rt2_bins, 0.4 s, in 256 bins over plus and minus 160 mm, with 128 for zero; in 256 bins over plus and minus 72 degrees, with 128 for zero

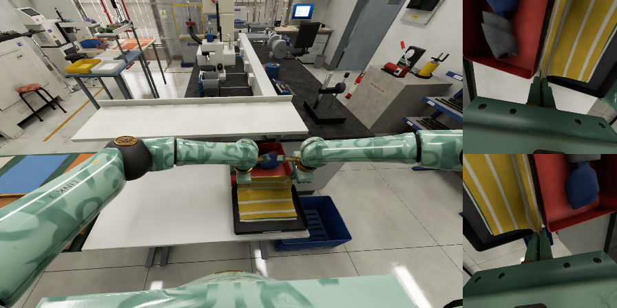R 464 -283 142, 23 -3 -97, 97 0 23, 3. L 465 -63 143, 23 -1 -97, -97 -1 -23, 3. Base. Head -3 48. Camera 112 -4 686, 67 -3 -74, -5 -100 0

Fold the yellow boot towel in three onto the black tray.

0 114 128 125 127 128 128 243 113 128 125 129 128 128 241 128 128 128 128 128
